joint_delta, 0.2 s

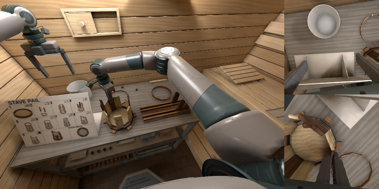R joints 94 2 -100 78 -85 81 -45, 622 89 1001, 0 0 -100, 86 51 0, 7. L joints 105 37 -91 67 98 -102 31, 723 335 1198, 0 0 -100, 0 -100 0, 128. Torso joints 777. Base. Camera 136 -17 1505, 69 -17 -71, -24 -97 0

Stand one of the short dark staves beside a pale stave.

R500500499500500500500493 B500500500
